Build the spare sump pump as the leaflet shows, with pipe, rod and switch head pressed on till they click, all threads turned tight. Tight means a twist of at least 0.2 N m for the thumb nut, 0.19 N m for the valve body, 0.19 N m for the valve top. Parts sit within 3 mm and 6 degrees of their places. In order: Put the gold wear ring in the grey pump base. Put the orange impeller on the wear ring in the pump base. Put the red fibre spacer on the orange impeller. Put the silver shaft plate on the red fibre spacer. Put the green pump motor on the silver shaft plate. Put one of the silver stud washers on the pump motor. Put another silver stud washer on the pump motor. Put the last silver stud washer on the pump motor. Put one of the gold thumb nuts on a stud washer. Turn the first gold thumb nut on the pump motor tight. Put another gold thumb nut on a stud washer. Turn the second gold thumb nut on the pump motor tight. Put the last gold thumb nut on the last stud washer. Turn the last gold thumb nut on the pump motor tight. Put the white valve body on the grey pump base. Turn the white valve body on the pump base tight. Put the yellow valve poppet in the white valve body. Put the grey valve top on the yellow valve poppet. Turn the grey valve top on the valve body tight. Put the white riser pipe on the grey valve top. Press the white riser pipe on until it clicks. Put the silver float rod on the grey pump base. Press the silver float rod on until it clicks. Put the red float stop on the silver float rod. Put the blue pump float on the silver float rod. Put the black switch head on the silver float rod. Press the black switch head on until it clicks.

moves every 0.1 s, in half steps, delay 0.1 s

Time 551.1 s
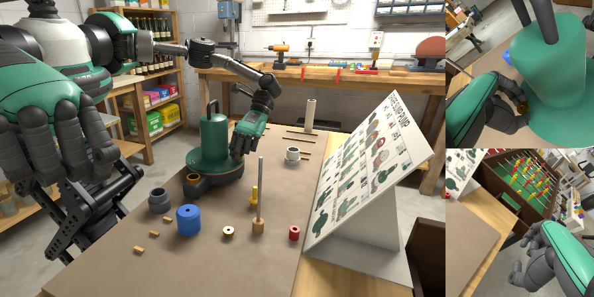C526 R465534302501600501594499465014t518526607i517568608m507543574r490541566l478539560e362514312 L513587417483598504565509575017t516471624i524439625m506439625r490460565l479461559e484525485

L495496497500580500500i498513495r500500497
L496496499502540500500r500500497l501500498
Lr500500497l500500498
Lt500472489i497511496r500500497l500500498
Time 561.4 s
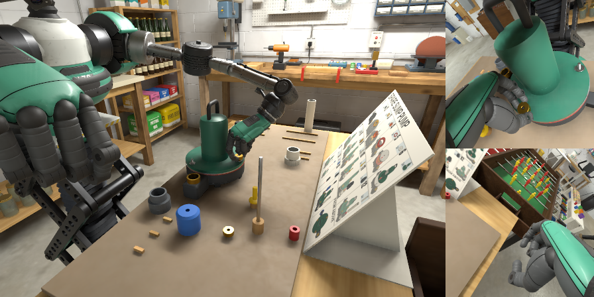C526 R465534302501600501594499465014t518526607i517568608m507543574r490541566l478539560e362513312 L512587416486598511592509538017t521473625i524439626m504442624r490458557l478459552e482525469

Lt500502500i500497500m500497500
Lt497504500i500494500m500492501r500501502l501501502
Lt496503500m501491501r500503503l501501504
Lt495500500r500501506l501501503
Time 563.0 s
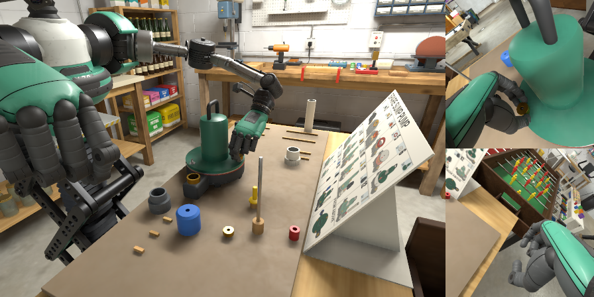C526 R465534302501600501594499465014t518526607i517568608m507543574r490541566l478539560e362514312 L512587417482598501553509584019t515474625i524441626m506440626r490460566l478461560e484524495

Lt501484496i499507497m500505497r500499498l501500499
Lt502473491i497513495m500509494r500500497l501500497
Lt503472490i497513495m499510494
L500500500500512500500t502474491m499511495r500500497l501500497
L500498498500534500500t502472490i498515495m499513494r500500497l501500497
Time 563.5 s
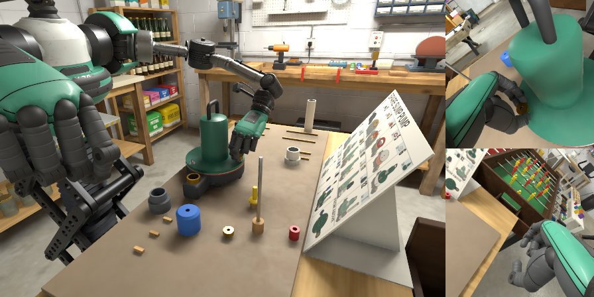C526 R465534302501600501594499465014t518526607i517568608m507543574r490541566l478539560e362514312 L512587417482598501554509584015t516471624i523441625m506440625r490460564l479461557e484524494

L500498498500550500500t502470489i498516494
L500500498500554500500t501467487i497518493m500514493r500500497l500500498e498498421
L498498498500554500500t500466486m500514493l500500498
L496498501502554500500t498467486i495518492r499500497l500500498
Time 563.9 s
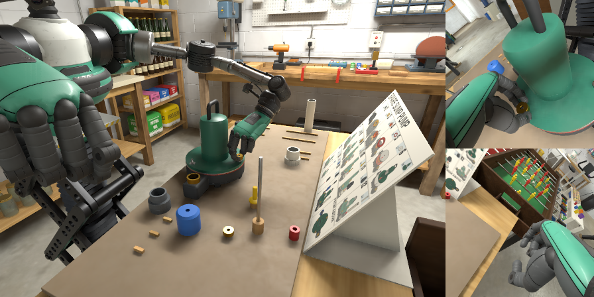C526 R465534302501600501594499465014t518526607i517568608m507543574r490541566l478539560e362514312 L513587417484598507580509560014t519470625i525441626m505442624r491460560l479461554e484525478

L496498503502542500500r499499497l500499498
L496498503502522500500
Lt495467485i498520491m500511494l500499499
hold
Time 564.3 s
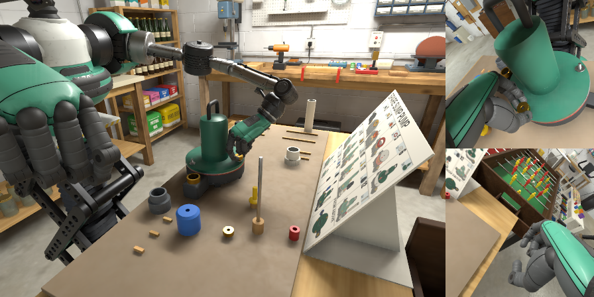C526 R466534301501600501594499465014t518526607i517568608m507543574r490541566l478539560e362514312 L512587417486598511592509539013t521470625i522440626m505443624r490460557l479460552e482525470

Lt494467486i497519492r500498499l500499499
Lt496483495i497509497m501506498r500499500
Lt500501500i499499500m501500500r500501500l500500501
Lt501501500i499499500m500499500l500501501
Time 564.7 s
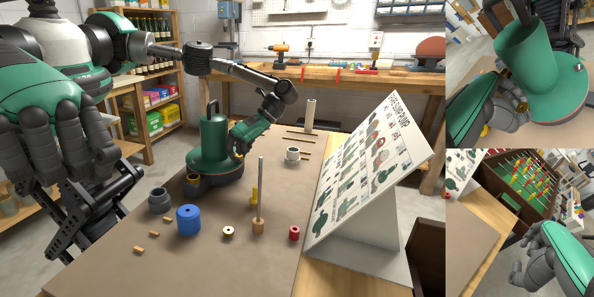C526 R466534302501600501594499465014t518526607i517568608m507543574r490541566l478539560e362514312 L512587417486598511592509539014t520471625i524441626m505443624r490458557l478459551e482525470

Lt500501500i499498500m500499500r500501500
Lt499501500i499498500m500498500
Lt500502500i500497500m500497500
Lt497504499i500493500m501493500r500500502l501501502
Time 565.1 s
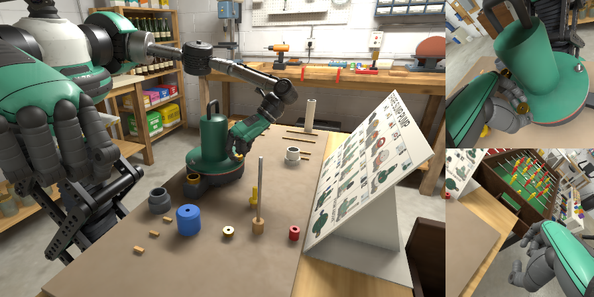C526 R465534302501600501594499465014t518526607i517568608m507543574r490541566l478539560e362514312 L512587417486598511592509538019t521474625i523439626m505440624r490460557l478460552e482525470

Lt496502499m501492500r500499505l501502503
Lt496499500i500496500m502494501r500500505l501501505
Lt497498500m501498501
L500500500500482500500r500500502l500500503
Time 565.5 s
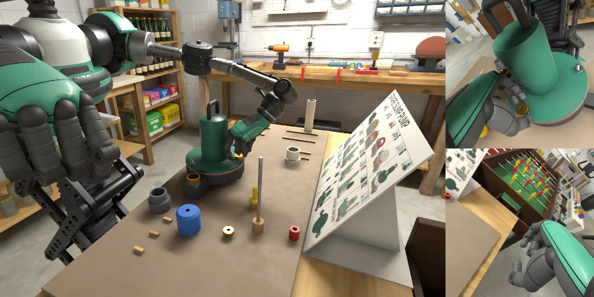C526 R465534302501600501594499465014t518526607i517568608m507543574r490541566l478539560e362514312 L512587417486598511592509538028t517475624i523432626m506432625r490460562l479461556e482525470

L502500500498450500500r500500502
L502500502498426500500t499499500r500500502l500500502e514494609
L503498504498418500500r500500502
L500498502498436500500t500495500i500506500m500505500r500500502
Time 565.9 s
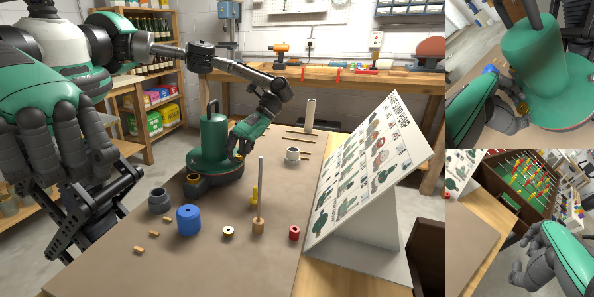C526 R465534302501600501594499465014t518526607i517568608m507543574r490541566l478539560e362513312 L513587417483598505570508571027t515474624i523432626m506433625r490460564l478461559e484524490

L498498500498468500500t500495500
Lt500498500i500506500m500505500
Lt500501500i500507500m500505500
Li500506500m500505500
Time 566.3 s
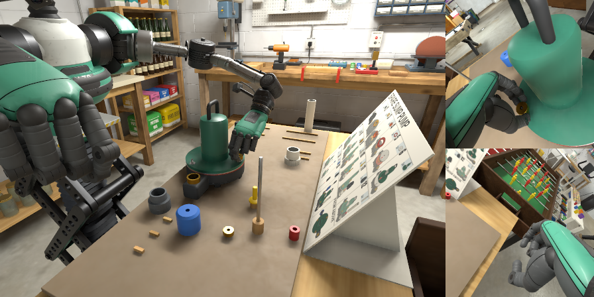C526 R465534302501600501594499465014t518526607i517568608m507543574r490541566l478539560e362514312 L513587417482598501553509584020t515473625i523438626m506438625r490460566l478461559e484524496

Li500507500m500506500
Lt501485496i499506497m500505497r500500499l501500499
Lt502472491i498511495m499509495r500500497l501500497
Lt504462484i497515492m499514491
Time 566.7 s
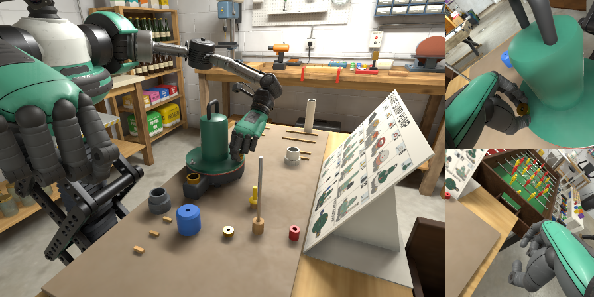C526 R465534302501600501594499465014t518526607i517568608m507543574r490541566l478539560e362514312 L512587417482598501553509584017t516473625i524442626m506441626r490460565l479461559e484524495

Lt503465486r500500497
L500498498500512500500i496517493m499516492r500500497l501499497
L500498498500534500500i496517493
L500498498500550500500r500500497
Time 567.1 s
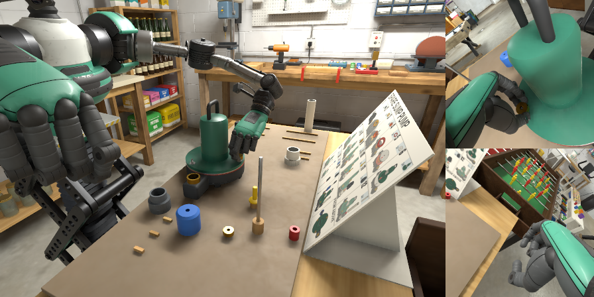C526 R465533302501600500594499465014t518526607i517568608m507543574r490541566l478539560e362513312 L512587417483598502559509580014t517470624i523441626m505440625r490460561l479460555e484525491

L499498496500554500500t501467486i498519492r500500497l500500498e498498419
L498498498502554500500
L498498500502556500500t496467486m501513494r500499498l500500498
L496496501500544500500t494468486i494515493m501513493l500499498
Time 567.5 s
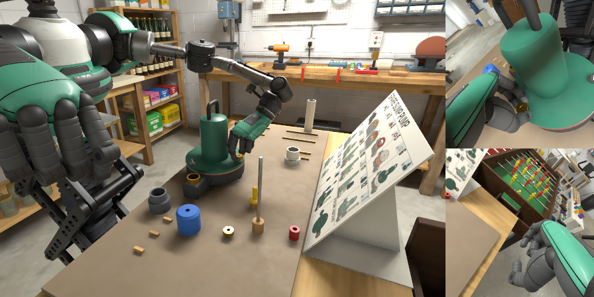C526 R465534302501600500594499465014t518526607i517568608m507543574r490541566l478539560e362513312 L512588417485598509585509552010t522469624i527444625m504442624r491460558l479460553e483525474

L496496501500522500500
Lt491469486r499499499
hold
Lt489469486i497517493r499499499l500499500
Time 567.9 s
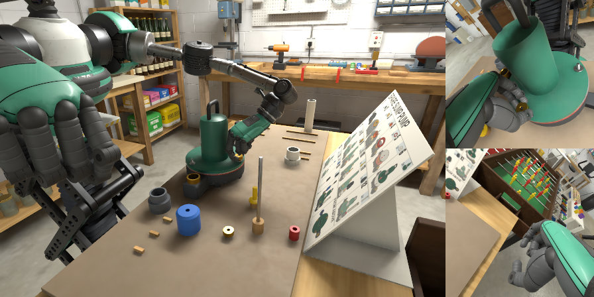C526 R465534302501600501594499465014t518526607i517568608m507543574r490541566l478539560e362513312 L512587417486598510592509539010t523468624i523443625m504443624r490459557l479459551e483525471

hold
Lt488470486m502514493r500499499
hold
Lt487469486i496516493r500499499
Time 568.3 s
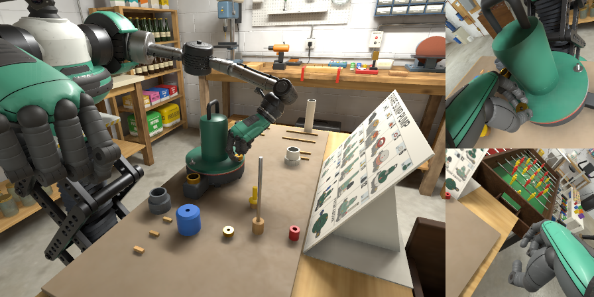C526 R465534302501600501594499465014t518526607i517568608m507543574r490541566l478539560e362513312 L512587417486598510592509539011t523468624i524443625m505442624r490458556l478458551e483525471

Lt486469486i496515493m500513494
hold
Lt485468485
Lt495477491i499511495m499513494
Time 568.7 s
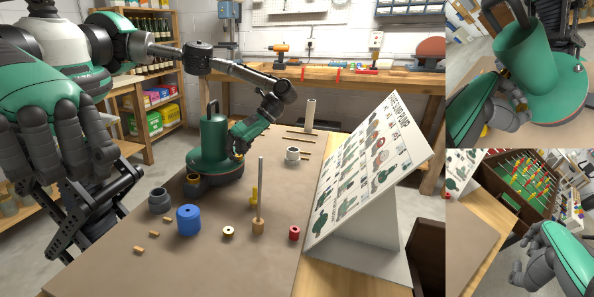C526 R465533302501600500594499465014t518526607i517568608m507543574r490541566l478539560e362513312 L512587418486598511592509539011t519468624i522444625m507439626r490457556l478458551e483525471

Lt499492498i500502500m499506498
Lt504501500i501497501m499501499
Lt503502500i500496501m500500499
Lt502502500i500497500m500499499
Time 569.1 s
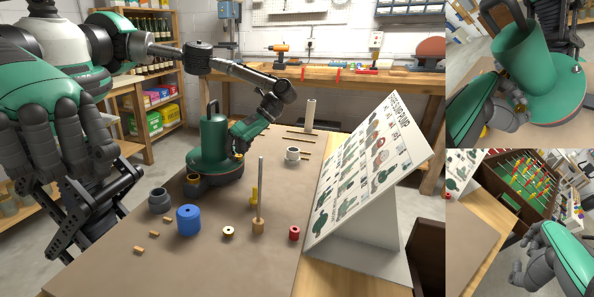C526 R465533302501600501594499465014t518526607i517568608m507543574r490541566l478539560e362513312 L512587418486598511592509539015t521470624i523443625m506438626r490457556l478458551e483525471

Lt500502500i500497500
Lt498504500i500493500m500495500r500501501l500501501
Lt494507500i500489500m500493500r500501502l500500503
Lt492506500i500491500r500502506l500501503
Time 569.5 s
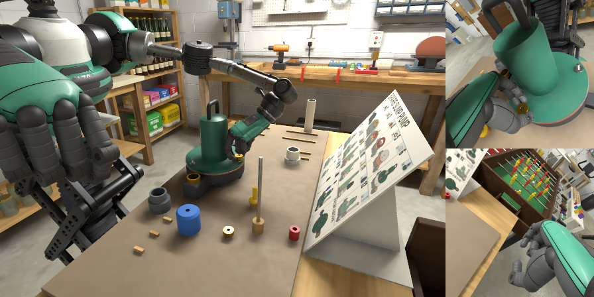C526 R465534302501600501593499465014t518526607i517568608m507543574r490541566l478539560e362513312 L512587417486598511592509538023t522474624i523437625m506435625r490458557l478459552e483525470

Lt495501500i500496500m500497500r500501504l501502506
Lr500503504
Lr500502503l500500503
Lr500501503l500500502
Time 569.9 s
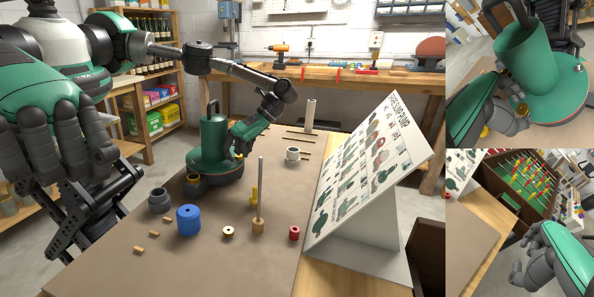C526 R465534302501600501594499465014t518526607i517568608m507543574r490541566l478539560e362513312 L512587417486598511592509538031t516477625i523431625m506431625r490460562l479461557e483525470

Lt499499500
hold
Lr500499501l501500501
Lr500499501
Lr500499501
L500500502
Lr500500501
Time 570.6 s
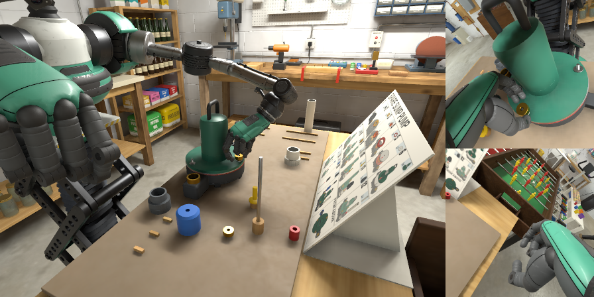C526 R465534302501600501594499465014t518526607i517568608m507543574r490541566l478539560e362513312 L512587417486598511592509538030t515476624i523431625m506431625r490460565l479461560e483525470

hold
hold
L502502498500466500500t500497500i500501500m500501500
L504502497500432502500t501488498i500505499m500505499r500499498l500500498e515498589
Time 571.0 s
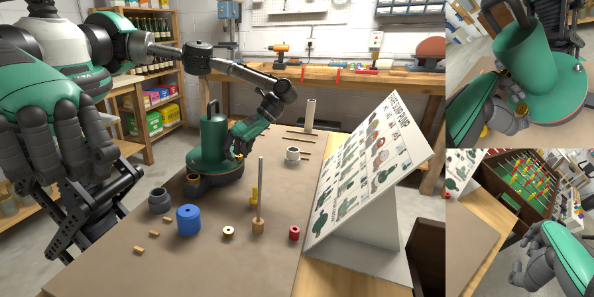C526 R465534302501600501594499465014t518526607i517568608m507543574r490541566l478539560e362513312 L512588417485598510588508547029t515475624i523431625m506431625r490460566l479461560e483525474

L504500501498420502500t500496499i500502500m500502500r500499500l500501500
L502496502498424500500t501489497i500505499m500505499r500500498l500500498
L498496500498452500500t503480494i499508498m500507497r500500497l500500497
L496496501498482500500t505470488i498514495m499513494l501500497
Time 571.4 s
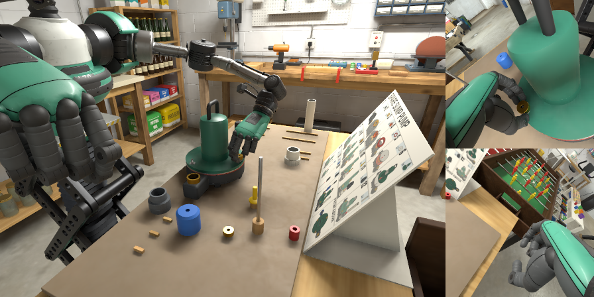C526 R466533302501600501594499465014t518526607i517568608m507543574r490541566l478539560e362513312 L513588417482598501555509583018t513470623i523436625m506436624r490460564l479461558e484525494

Lt505471488r500500497l501499498
L495496495500504500500t506470488i499514496m500512496r500500497l501499498
L495496495500522500500l500500498
L495496495500542502500m500509497r500500497l500500498e501498439
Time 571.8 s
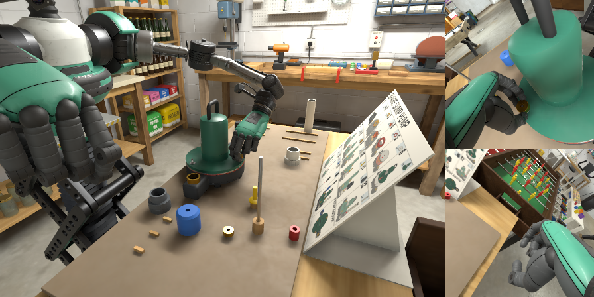C526 R466534302501600501594499465014t518526607i517568608m507543574r490541566l478539560e362513312 L514588417483598502559509580014t512467623i524437625m506440623r490460560l479460555e484525492

L493498497500554502500i497514495r500499497l500500498
L491498497500556500500t507471487l500499498
L490498500500556500500
L490498503500552502500t503471487m500505497r499499498l500499499
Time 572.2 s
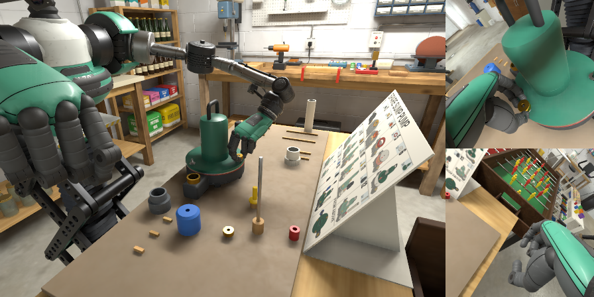C526 R466534302501600501594499465014t518526607i517568608m507543574r490541566l478539560e362514312 L513588416485598508585509552014t517468624i523436625m505442623r490459558l479459552e483525475

L490498503502534502500
L490498503502514500500
Lt499471487i499516494m501503499r500498499l500499499
L493496505
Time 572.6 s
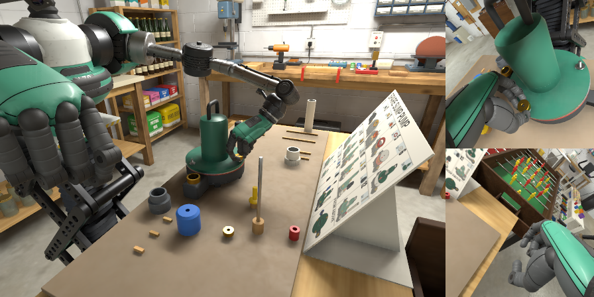C526 R466534301501600501594500465014t518526607i517568608m507543574r490541566l478539560e362514312 L513588416486598510592509539014t518468624i523436625m505442622r490458556l478459551e482526469

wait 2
Lt498477491i498512496m500503499
Lt499492498i499504499m500501500
Lt500501500i500499500m500499500
L493498505t500501500m500498500
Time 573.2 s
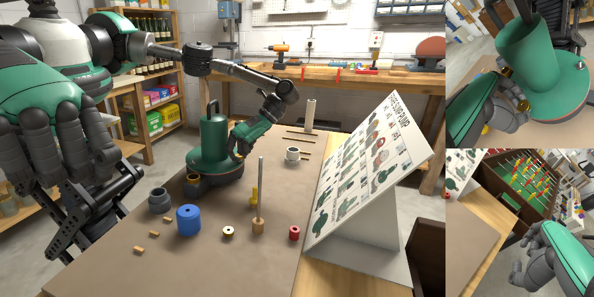C526 R466534302501600501594499465014t518526607i517568608m507543574r490541566l478539560e362514312 L513588416486598511592509539015t517469624i523436625m505442623r490457556l478458551e482526469

Lt500500499i501498500m500498500
Lt501500499i500497500m500498500
Li500498500m500498500
Li500501500
